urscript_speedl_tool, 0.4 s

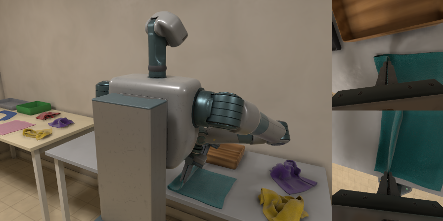R 91 659 1035, -24 96 13, 86 28 -43, 5. L 205 659 1240, -25 96 13, 83 28 -48, 4. Base. Camera 1532, 0 28 96, 100 -1 0

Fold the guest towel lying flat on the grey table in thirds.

speedl(in_tool([-0.001, 0.060, 0.047, 0.10, -0.01, 0.01]), a=5) # right
rq_move(246) # right
speedl(in_tool([0.002, 0.061, 0.047, 0.11, 0.00, 0.01]), a=5) # left
rq_move(255) # left
set_base([0.000, 0.000, 0.000])
